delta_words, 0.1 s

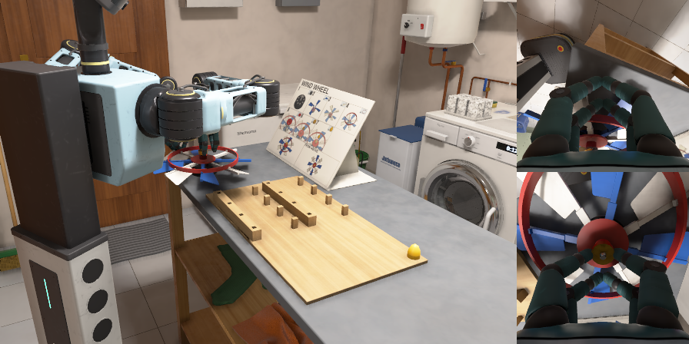R -165 474 1376, 0 100 0, -30 0 95, 23, tips 18 -19 130, 19 20 131, -19 6 126, -19 -6 126. L -289 508 1498, 13 99 -11, 66 0 75, 0, tips 19 5 130, 19 -8 130, -19 -6 130, -19 7 130. Base. Camera 553, 0 37 93, 100 0 0

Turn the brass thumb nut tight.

R up 1 near 4 cw 8 close 15t500512496i500479492m500495499r500505499 L right 0t500499500i500504499m500504499r500496499 B500500500
